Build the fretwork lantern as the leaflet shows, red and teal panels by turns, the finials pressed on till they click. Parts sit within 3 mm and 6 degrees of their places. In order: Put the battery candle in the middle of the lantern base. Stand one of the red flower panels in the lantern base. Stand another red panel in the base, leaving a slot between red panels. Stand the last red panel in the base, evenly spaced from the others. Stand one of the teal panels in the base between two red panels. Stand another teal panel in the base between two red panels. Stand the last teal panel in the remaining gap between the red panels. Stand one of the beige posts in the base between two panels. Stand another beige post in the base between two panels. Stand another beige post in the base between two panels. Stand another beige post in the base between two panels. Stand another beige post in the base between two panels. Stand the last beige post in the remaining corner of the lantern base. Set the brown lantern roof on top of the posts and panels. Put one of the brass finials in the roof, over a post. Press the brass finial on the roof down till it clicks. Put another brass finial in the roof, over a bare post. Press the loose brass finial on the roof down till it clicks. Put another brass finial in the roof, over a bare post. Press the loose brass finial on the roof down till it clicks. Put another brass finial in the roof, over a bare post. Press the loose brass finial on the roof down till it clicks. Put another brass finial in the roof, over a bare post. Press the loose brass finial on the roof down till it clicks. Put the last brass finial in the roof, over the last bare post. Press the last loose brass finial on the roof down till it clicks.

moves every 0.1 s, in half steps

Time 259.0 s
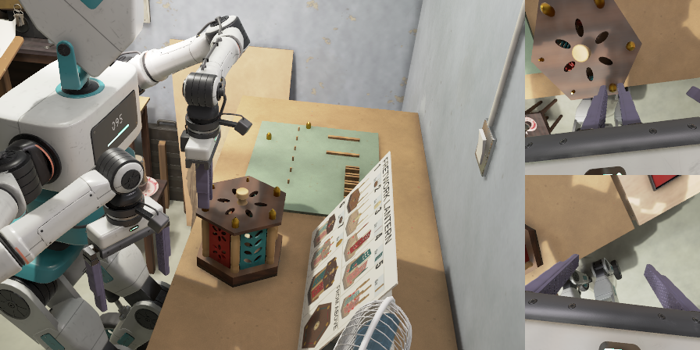C535 R450706445500600500429500430128e395662400 L479694500501600500488500401021e487630575

L500476500
L500488500
hold
hold
L500500500501500502479
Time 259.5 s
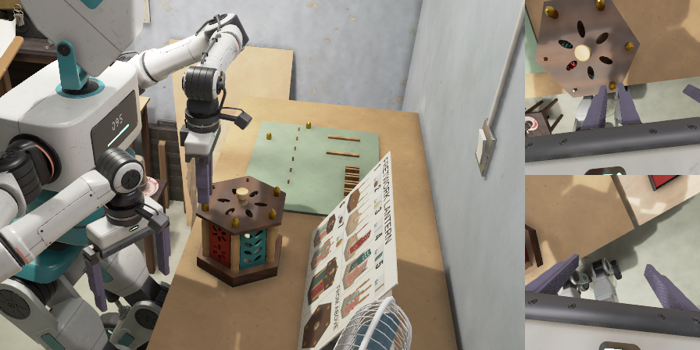C535 R450706445500600500429500430128e395662400 L479692500501600500487500401021e487629575

hold
hold
hold
hold
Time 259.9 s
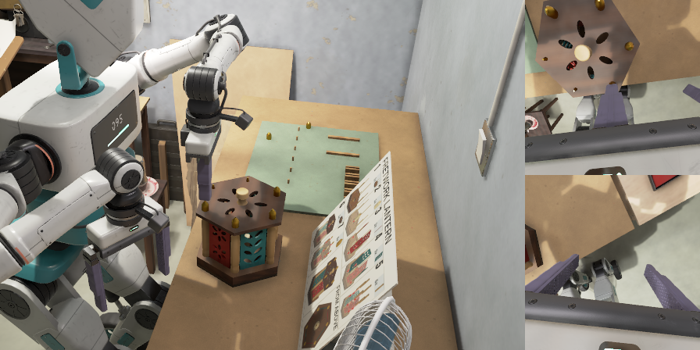C535 R450706445500600500429500430128e395662400 L479692500500600500487500401000e487629575

hold
L500504500
L500510500
L500516500
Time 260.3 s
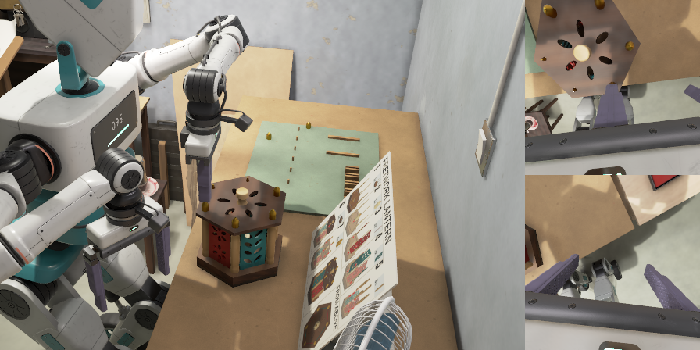C535 R450706445500600500429500430128e395662400 L479693500500600501487500401000e487630574

L500518500
L501518502
L501524502
L501526502
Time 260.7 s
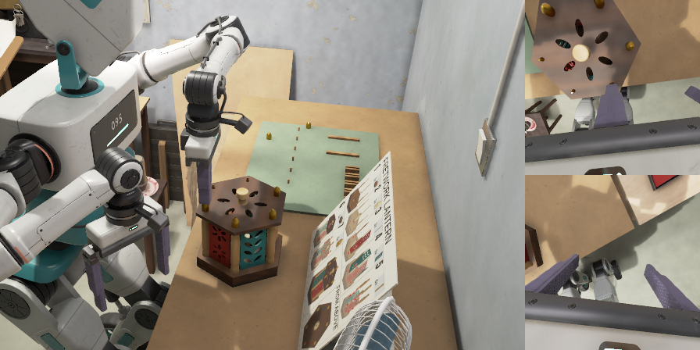C535 R450706445500600500429500430128e395662400 L479694500500600499488500401000e488631575

L501526502
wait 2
L501502502
L502478506503502501532
L509466535501502502500e497482531
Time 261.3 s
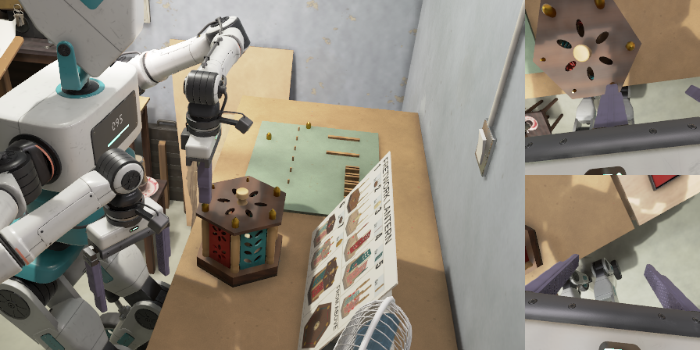C535 R450706445500600500429500430128e395662400 L480693501500600501487501401000e487630575

L515470567500500504500
L522490590500500506500
L525506600503502507500
L525514604503502507500
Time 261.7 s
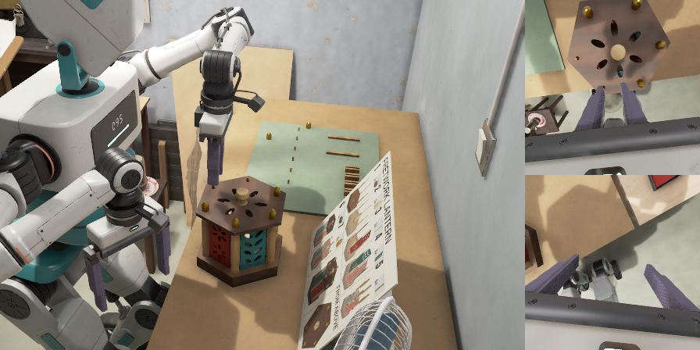C535 R450706445500600500429500430128e395662400 L484690518496600501486500401032e490631592

L525516606503502507500e502524600
L525516606501502508500e492522597
L525518604503502507500
L525522604503502507500
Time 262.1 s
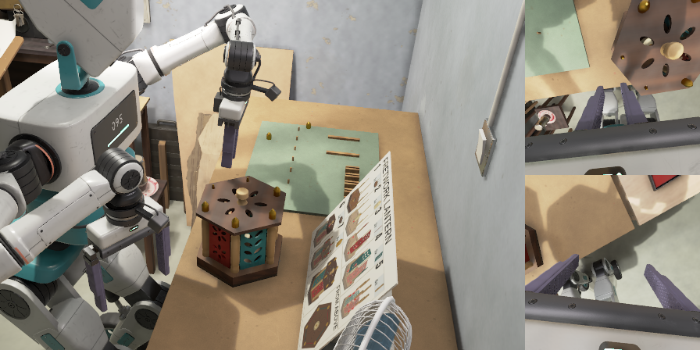C535 R450706445500600500429500430128e395662400 L491694541491600501485500401032e490637614

L526526601503502507500
L526528601503502507500
L524528602503502507500e470532572
L524528602503502507500e466528567
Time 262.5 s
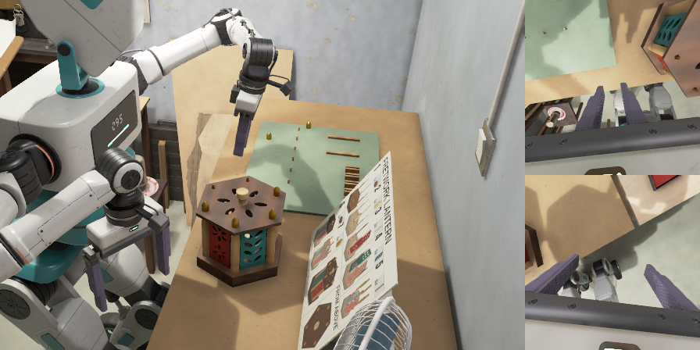C535 R450706445500600500429500430128e395662400 L497700563485599502483500401032e485645633

L526528601503500507500
L526530601503500507500
L524530602505502507500
L523528600504502505500
